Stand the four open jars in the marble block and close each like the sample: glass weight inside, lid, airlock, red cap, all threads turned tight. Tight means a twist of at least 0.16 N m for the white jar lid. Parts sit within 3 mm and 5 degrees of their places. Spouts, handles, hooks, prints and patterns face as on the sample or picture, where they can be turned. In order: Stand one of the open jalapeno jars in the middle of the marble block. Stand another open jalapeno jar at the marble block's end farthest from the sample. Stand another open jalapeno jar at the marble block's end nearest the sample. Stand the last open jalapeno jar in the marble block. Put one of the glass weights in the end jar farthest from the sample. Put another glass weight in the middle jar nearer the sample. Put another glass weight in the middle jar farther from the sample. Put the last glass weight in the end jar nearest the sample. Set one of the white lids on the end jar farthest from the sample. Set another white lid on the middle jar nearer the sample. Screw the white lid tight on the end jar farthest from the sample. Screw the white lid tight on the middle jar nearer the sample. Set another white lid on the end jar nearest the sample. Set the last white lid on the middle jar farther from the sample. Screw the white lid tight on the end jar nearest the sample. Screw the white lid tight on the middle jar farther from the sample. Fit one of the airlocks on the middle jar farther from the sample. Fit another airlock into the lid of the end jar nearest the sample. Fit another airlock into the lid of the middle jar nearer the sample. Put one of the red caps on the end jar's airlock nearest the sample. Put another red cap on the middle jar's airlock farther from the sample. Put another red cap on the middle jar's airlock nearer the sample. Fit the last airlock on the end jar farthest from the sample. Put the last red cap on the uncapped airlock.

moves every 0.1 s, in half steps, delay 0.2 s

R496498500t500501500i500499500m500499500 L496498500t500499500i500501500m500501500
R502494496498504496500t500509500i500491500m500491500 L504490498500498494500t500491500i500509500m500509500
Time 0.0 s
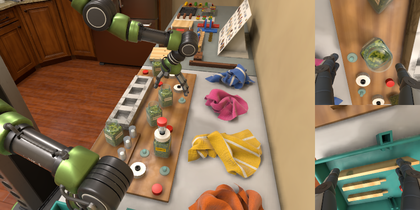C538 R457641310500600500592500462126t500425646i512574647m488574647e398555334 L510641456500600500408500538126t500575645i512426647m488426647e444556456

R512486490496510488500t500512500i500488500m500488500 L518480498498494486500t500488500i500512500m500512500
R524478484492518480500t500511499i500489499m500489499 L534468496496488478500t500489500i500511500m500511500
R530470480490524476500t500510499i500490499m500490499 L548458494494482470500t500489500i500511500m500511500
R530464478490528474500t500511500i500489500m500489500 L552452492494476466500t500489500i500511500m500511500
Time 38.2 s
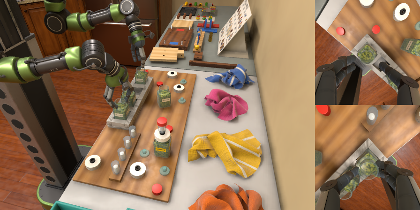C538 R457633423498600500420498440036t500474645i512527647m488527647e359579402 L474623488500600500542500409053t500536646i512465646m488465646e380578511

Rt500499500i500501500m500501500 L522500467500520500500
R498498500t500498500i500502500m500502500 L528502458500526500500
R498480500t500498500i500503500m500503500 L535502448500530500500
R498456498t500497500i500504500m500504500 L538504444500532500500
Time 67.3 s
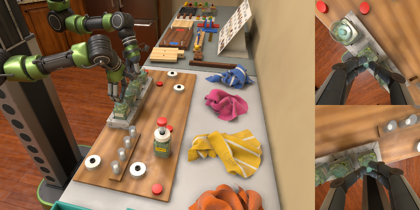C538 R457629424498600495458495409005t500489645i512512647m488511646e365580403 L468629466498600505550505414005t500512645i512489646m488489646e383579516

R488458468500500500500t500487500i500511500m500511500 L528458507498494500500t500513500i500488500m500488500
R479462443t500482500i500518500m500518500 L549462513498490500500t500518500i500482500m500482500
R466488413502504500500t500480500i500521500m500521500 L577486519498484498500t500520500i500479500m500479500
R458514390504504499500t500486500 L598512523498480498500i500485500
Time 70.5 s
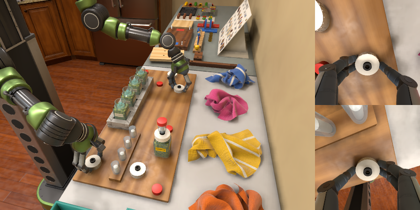C538 R437655368500600500451500413049t500466646i512531647m488533647e364579406 L522655478500600500577500436048t500533646i512468647m488468647e426574504

Lt500484496i500513497m500513497
R498488502i500488498m500487498 L498494500t500485496
R496468503i500487497 L496482501
R498436502m500487497 L496464501
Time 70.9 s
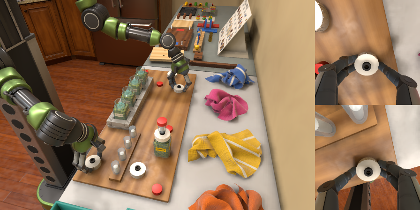C538 R437655368500600500451500413046t500469645i512531646m488532646e364579406 L522655478500600500577500436045t500531645i512468646m488468646e426574504

R498402502 L492446502500498500500
R503380514500496500500 L484432503
R509374533500488500500 L473420507500496500500
R516390562500476500500 L459416510500494500500
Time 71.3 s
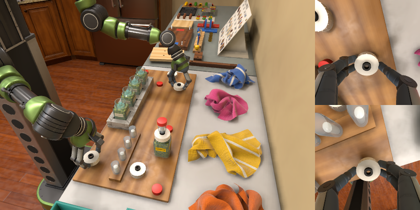C538 R437647368500600500451500413045t500469645i512531646m488532647e362579407 L521650478500600500577500436045t500531645i512468646m488468646e424575505

R526416591500464500500 L443420513500490500500
R532446612500456500500 L429430514500488500500
R537470623500452500500 L420442516500488500500
R537484627502450502500 L412452517500486500500
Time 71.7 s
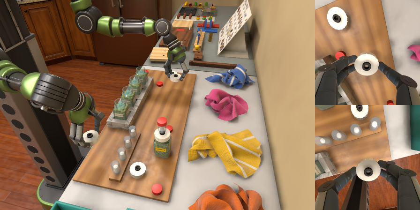C538 R440628376501600499460500408045t500469645i512531646m488532647e360579408 L516638480501600500579499439045t500531645i512468646m488468646e416577506

R540492629502450502500 L408458518498486502500
R540494629502450500500 L406462521500486502500
R540494629502450500500 L406464521500486502500
R540494629502450500500 L406466521500486500500
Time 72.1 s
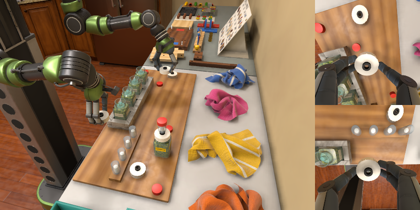C538 R446624396500600499487499401045t500469645i512531646m488532647e362579405 L502629482501600500583499445045t500531645i512468646m488468646e402579509

R540494631502450500500 L408470518500486500500
R540496631502450500500 L414478517500486500500
R540496629502450500500 L422488516500488502500
R538500621502452500500 L433500513500490502500
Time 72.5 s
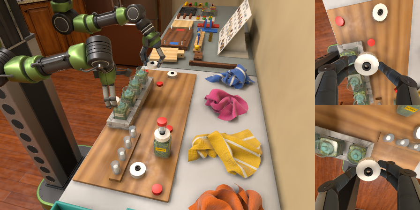C538 R453623417500600499515499401045t500469645i512531646m488532647e370580403 L487623486501600500588499452045t500531645i512468646m488468646e387579511

R534504608502458500500 L449514510500492500500
R525510585502466500500 L467522507
R516514558502476500500 L480522504
R509514533 L490516502
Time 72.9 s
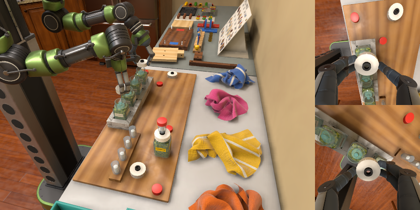C538 R459623437500600499541499409045t500469645i512531646m488532647e382578406 L476623488500600500590500457045t500531645i512468646m488468646e376578514

R503510514
hold
L498500498
R498500500
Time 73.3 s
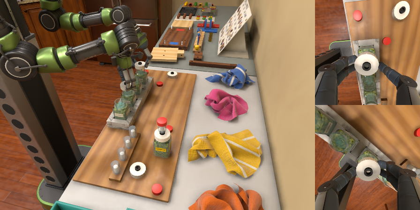C538 R462626445500600500550500414045t500469645i512531646m488532647e387577408 L474626489501600500591499458045t500531645i512468646m488468646e373577515

hold
hold
hold
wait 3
R497500496 L498498498
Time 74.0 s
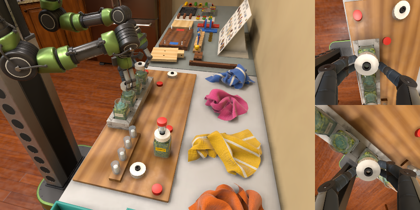C538 R462626445500600500550500414045t500469645i512531646m488532647e387577408 L474626488501600500591499458045t500531645i512468646m488468646e373577515

hold
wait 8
R498498500500496500500 L498500498
R498500500500488500500 L500504500500500502500
R498502500500482500500 L500508500500498502500
